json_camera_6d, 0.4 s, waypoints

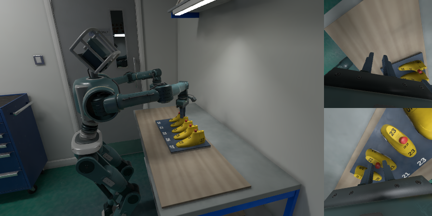R 142 52 1227, 3 93 35, -47 32 -82, 26. L -34 -69 1422, 3 93 35, 89 13 -43, 26. Base. Camera 579, -4 -94 -35
{"right": {"position": [0.142, 0.052, 1.227], "rotation": [0.881, 0.144, -0.450, -0.471, 0.324, -0.820], "gripper": 0.026}, "left": {"position": [-0.034, -0.069, 1.422], "rotation": [0.446, -0.331, 0.832, 0.894, 0.129, -0.428], "gripper": 0.026}, "base": [0.000, 0.000, 0.000]}

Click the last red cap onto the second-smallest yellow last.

{"right": {"position": [0.104, 0.016, 1.174], "rotation": [0.881, 0.144, -0.450, -0.472, 0.326, -0.819], "gripper": 0.026}, "left": {"position": [-0.034, -0.069, 1.422], "rotation": [0.447, -0.328, 0.833, 0.894, 0.125, -0.430], "gripper": 0.026}, "base": [0.000, 0.000, -0.001]}
